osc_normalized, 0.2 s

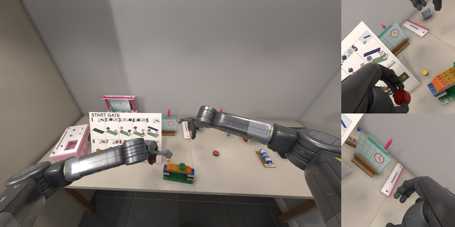R 559 -98 992, 0 0 -100, 100 8 0, 48, tips 15 15 124, 24 78 125, 6 78 125, -10 41 66, -22 40 59. L 414 100 963, 0 0 -100, -100 8 0, 26, tips 15 -26 124, 24 -67 125, 6 -67 125, -10 -42 58, -21 -40 53. Base. Camera 80 3 1484, 80 3 -60, 3 -100 0

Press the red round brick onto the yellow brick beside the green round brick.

[0.000, 0.000, 0.000, 0.000, 0.000, 0.000, -0.01, 0.000, 0.000, 0.000, 0.000, 0.000, 0.000, 0.000, 0.000, 0.000, 0.000, 0.000, 0.000, 0.000, 0.000, 0.000, 0.006, -0.280, -0.025, 0.013, 0.001, -0.146, 0.76, 0.000, 0.000, 0.000, 0.000, 0.000, 0.000, 0.000, 0.000, 0.000, 0.000, 0.000, 0.000, 0.000, 0.000, 0.000, 0.000, 0.000, 0.000]
